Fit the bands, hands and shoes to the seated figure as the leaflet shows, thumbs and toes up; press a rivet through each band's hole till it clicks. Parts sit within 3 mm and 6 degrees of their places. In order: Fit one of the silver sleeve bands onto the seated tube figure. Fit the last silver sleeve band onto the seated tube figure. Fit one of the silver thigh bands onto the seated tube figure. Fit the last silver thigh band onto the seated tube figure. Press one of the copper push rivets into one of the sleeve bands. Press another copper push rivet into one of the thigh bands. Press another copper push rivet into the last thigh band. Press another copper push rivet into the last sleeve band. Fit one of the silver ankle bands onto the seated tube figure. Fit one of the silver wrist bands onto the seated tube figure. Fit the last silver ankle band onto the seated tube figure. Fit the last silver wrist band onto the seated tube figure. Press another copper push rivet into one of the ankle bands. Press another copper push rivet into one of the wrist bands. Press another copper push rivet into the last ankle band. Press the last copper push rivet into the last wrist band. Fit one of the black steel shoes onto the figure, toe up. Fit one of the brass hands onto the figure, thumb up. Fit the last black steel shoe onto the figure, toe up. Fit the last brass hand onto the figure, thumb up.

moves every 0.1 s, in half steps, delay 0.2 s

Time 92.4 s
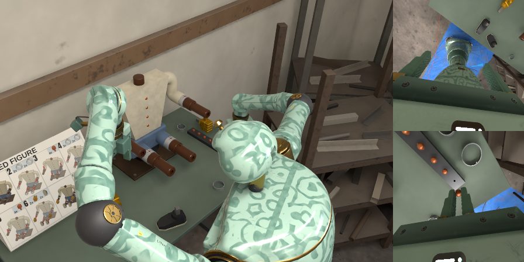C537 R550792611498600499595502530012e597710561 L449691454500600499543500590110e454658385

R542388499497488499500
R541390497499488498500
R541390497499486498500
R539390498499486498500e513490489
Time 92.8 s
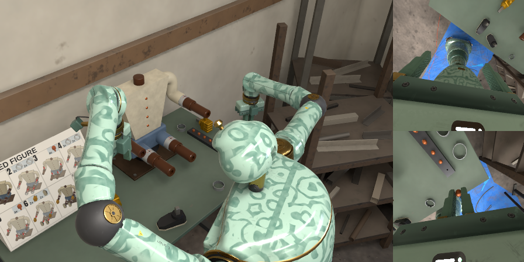C537 R559767610498600498592503538012e607707555 L449691454500600499543500590110e454658385

R538398499502488499500e506492495
R534410501502490499500
R526430498502492499500
R517452498502492499500
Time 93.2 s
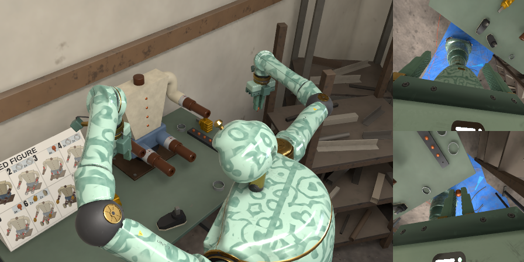C537 R568744610498600499588502547012e610705553 L449691454500600500543500590110e454658385

R509478500
R504494500
hold
hold
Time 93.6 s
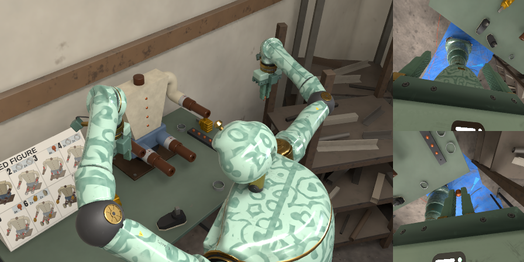C537 R572732610499600500586501551012e610702552 L449691454500600500543500590110e454658385

hold
R499502498
B502499504
B507496514
B513493529
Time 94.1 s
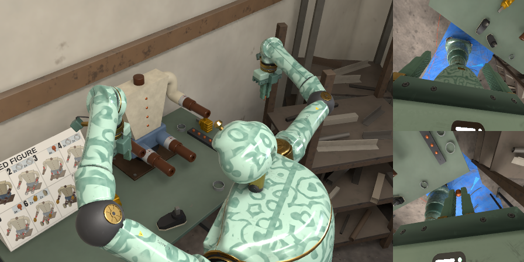C537 R572732610499600500586501552012e610702552 L449691454500600500543500591110e454658385

B520491542
B524489550
B526488554
B525488553
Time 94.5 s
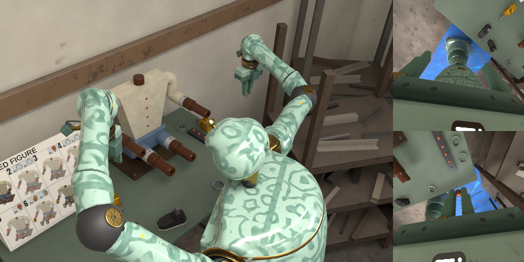C537 R550732617499600500580501560012e597702561 L442691450500600500534500594110e454658382

B521489546
B516492534
B510495519
hold
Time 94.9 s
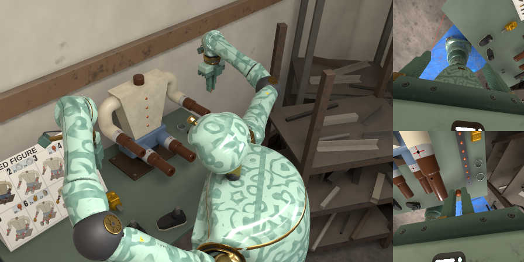C537 R515733624499600500571501571012e569702576 L433691443500600500520500598110e455658377

hold
hold
hold
hold
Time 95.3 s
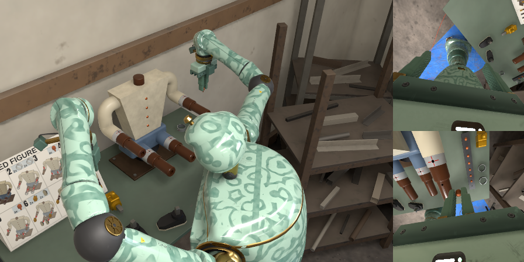C537 R511732624499600500569501572012e562702578 L432691442500600500518500598110e455658376

hold
hold
E498500
E485497
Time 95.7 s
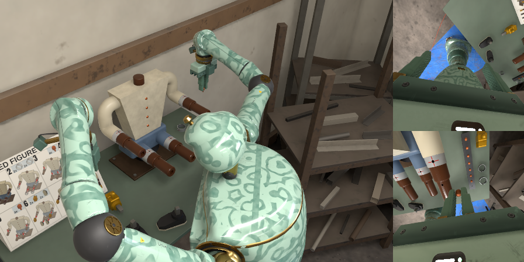C537 R510732624499600500569501572012e562702578 L432691442500600500518500598110e455658376

E459491
E427484
E395477
E369472
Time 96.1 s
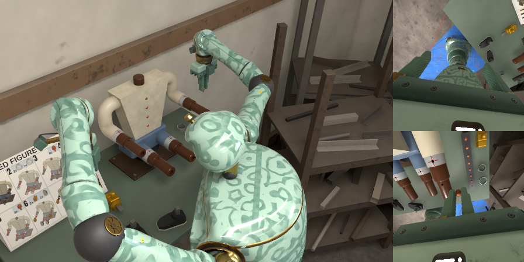C537 R510732624499600500569501572012e562702578 L432691442500600500518500598110e455658376

E353468
E348467
E355468
E373472
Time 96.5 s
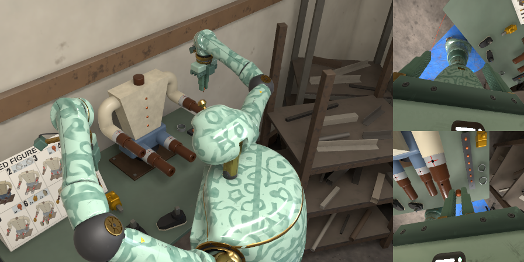C537 R510732624499600500569501572012e562702578 L432691442500600500518500598110e455658376

E400478
E434486
hold
hold
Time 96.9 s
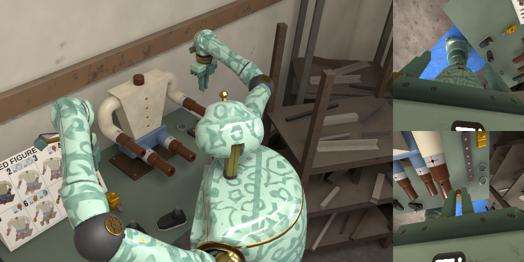C537 R510732624499600500569501572012e562702578 L432691442500600500518500598110e455658376

hold
hold
hold
hold
R500500498
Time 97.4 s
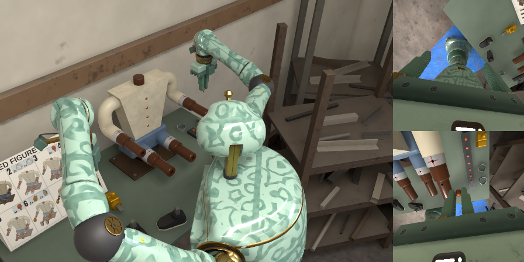C537 R510732624499600500569501572012e562702578 L432691442500600500518500598110e455658376

R498492498500498496500
R492482497499498492500
R480478500497498490500e463474510
R466480502499498492500e456478511
R451494506e448490514
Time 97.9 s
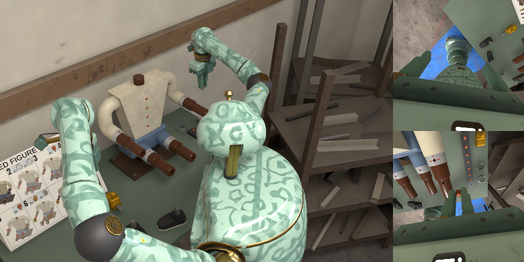C537 R509729624503600499569499573012e560700579 L432691442500600500518500598110e455658376

R441510509500502502500e448504514
R436528513501504508500e454518513
R440538515503504512500e465526510
R460540512503502510500
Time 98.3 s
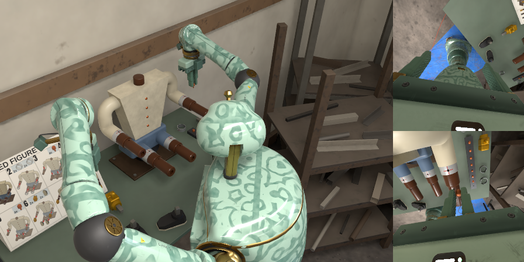C537 R498729626504600498569498572012e550698582 L432691442500600500518500598110e455658376

R483532506
R496518500
R500508498
hold
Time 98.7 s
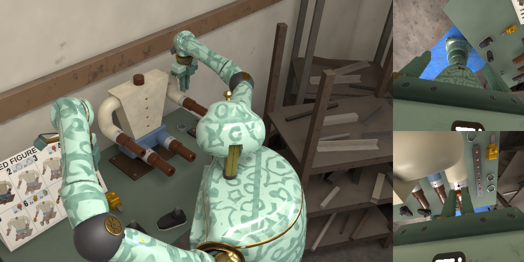C537 R491737628499600499570501571012e545702583 L432691442500600500518500598110e455658376

hold
hold
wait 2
R502502498
hold
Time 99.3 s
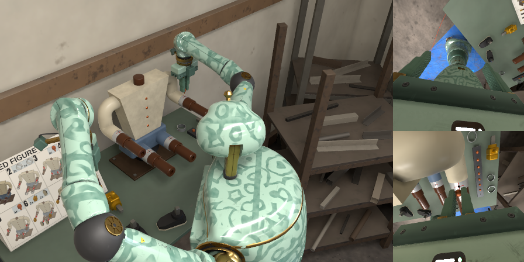C537 R491737627499600499570501571012e546702583 L432691442500600500518500598110e455658376

hold
R500502498500500500494
R500506498500500500494
R502510500500500500494
R502512500
R502512500
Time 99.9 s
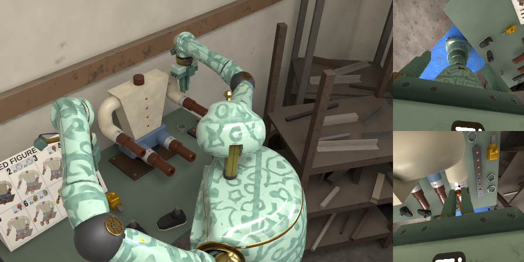C537 R491737627499600499570501571012e546702583 L432691442500600500518500598110e455658376

R500514500
R500512500
R500512500
R502512500
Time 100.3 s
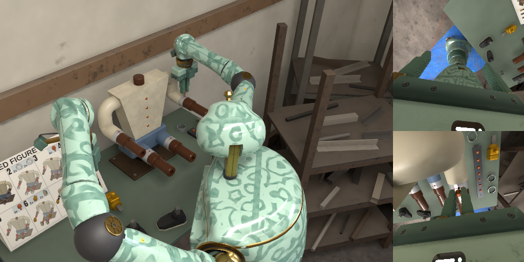C537 R491740628499600499570501571012e546702583 L432691442500600500518500598110e455658376

R502512498
R502514498
R500514498
R500512500
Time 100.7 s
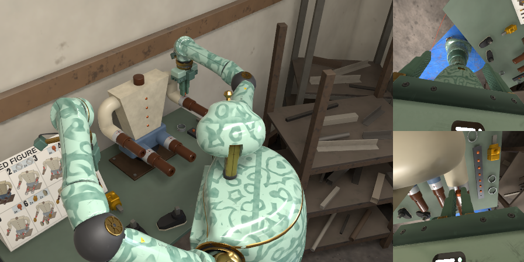C537 R491742628499600499570501571012e547701583 L432691442500600500518500598110e455658376

hold
hold
hold
R500506500
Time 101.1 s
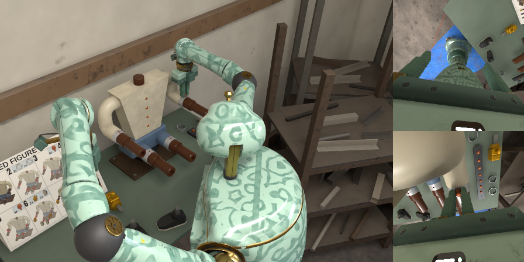C537 R491743628499600499570501571012e547701583 L432691442500600500518500598110e455658376

R500508500
R500512500
R500518500
R500522500
R500524500
hold
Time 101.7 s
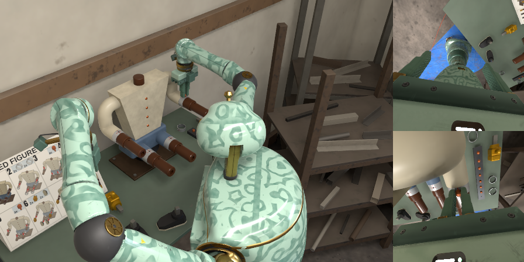C537 R491744628498600500570501571012e548701583 L432691441500600500518500598110e455658376

hold
hold
R500508500
R500498500
R500496500
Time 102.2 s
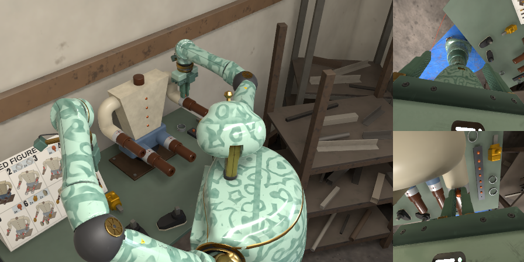C537 R491744628498600500570501571012e548701583 L432691441500600500518500598110e455658376

hold
hold
hold
R500496500500500500510
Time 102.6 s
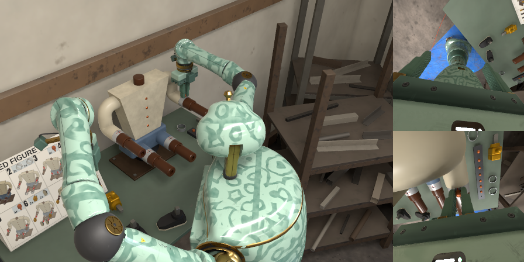C537 R491744628499600499570501571012e548701583 L432691442500600500518500598110e455658376

R500492500
R500490500
R500488500
R500474498
